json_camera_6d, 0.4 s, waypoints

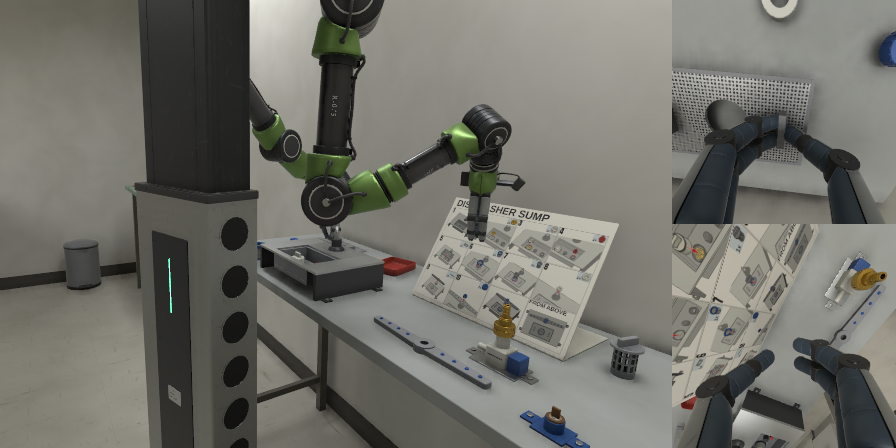R 316 18 949, -3 98 19, -39 17 -91, 20, tips 0 -19 146, 12 18 147, -12 18 147. L -28 53 1680, -3 98 20, -63 -17 76, 2, tips 0 7 144, 12 -12 146, -12 -12 146. Base. Camera 413, 4 -98 -19
{"right": {"position": [0.316, 0.018, 0.949], "rotation": [0.922, 0.105, -0.373, -0.386, 0.167, -0.907], "gripper": 0.020, "thumb": [0.000, -0.019, 0.146], "index": [0.012, 0.018, 0.147], "middle": [-0.012, 0.018, 0.147]}, "left": {"position": [-0.028, 0.053, 1.680], "rotation": [-0.779, 0.099, -0.620, -0.627, -0.172, 0.760], "gripper": 0.002, "thumb": [0.000, 0.007, 0.144], "index": [0.012, -0.012, 0.146], "middle": [-0.012, -0.012, 0.146]}, "base": [0.000, 0.000, 0.000]}

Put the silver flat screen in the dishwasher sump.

{"right": {"position": [0.316, 0.019, 0.948], "rotation": [0.922, 0.105, -0.373, -0.386, 0.167, -0.907], "gripper": 0.020, "thumb": [0.000, -0.019, 0.146], "index": [0.012, 0.018, 0.147], "middle": [-0.012, 0.018, 0.147]}, "left": {"position": [-0.067, -0.069, 1.567], "rotation": [-0.810, 0.089, -0.580, -0.586, -0.145, 0.797], "gripper": 0.000, "thumb": [0.000, -0.010, 0.135], "index": [0.012, 0.002, 0.140], "middle": [-0.012, 0.004, 0.139]}, "base": [0.000, 0.000, 0.000]}
